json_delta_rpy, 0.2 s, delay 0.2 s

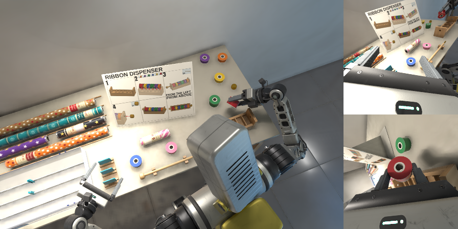R 378 -332 120, 53 53 -67, -34 -59 -73, 56. L 365 335 202, 59 -76 -27, -79 -47 -39, 110. Base. Camera 33 197 1145, 40 -21 -90, -53 -85 -4

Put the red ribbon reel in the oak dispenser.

{"right": {"position": {"x": -7.2, "y": 25.0, "z": 4.7}, "rotation": {"roll": 5.7, "pitch": 9.0, "yaw": -6.2}, "grip": 0.43}}
